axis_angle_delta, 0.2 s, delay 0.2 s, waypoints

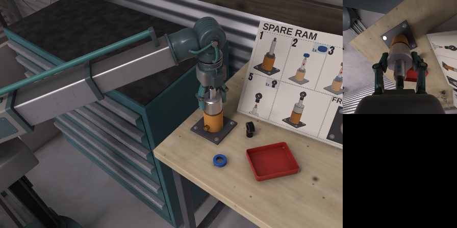R 529 662 998, 0 0 -100, 46 89 0, 56. Base. Camera 960 117 1646, -54 47 -70, 74 66 -13

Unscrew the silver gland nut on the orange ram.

position: 0.0 0.0 0.0; rotation: 0.00 0.00 1.00 61.3; gripper: 4.6
base: -0.1 0.0 0.0
